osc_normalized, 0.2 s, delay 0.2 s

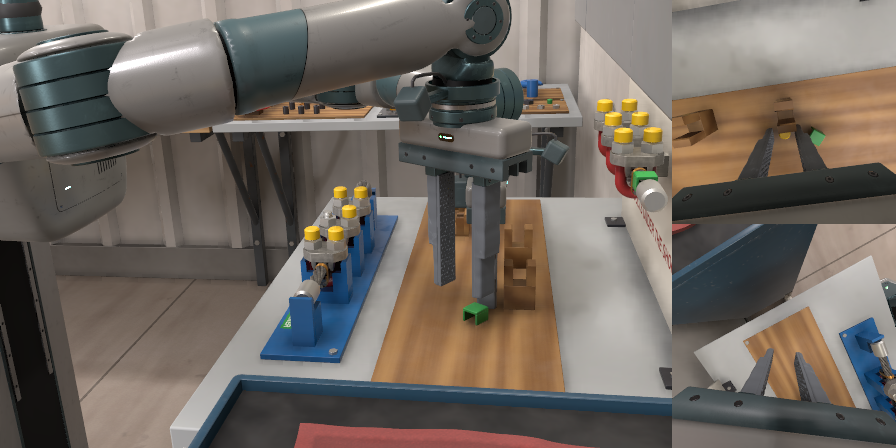R 735 -277 131, 0 0 -100, -84 54 0, 39. L 741 -53 16, 0 0 -100, 6 -100 0, 38. Camera 818 -1006 447, -27 91 -33, 96 26 -6

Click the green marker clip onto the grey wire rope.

[0.000, 0.000, 0.000, 0.000, 0.000, 0.000, 0.39, 0.005, -0.003, 0.011, 0.000, 0.000, 0.000, 1.00]
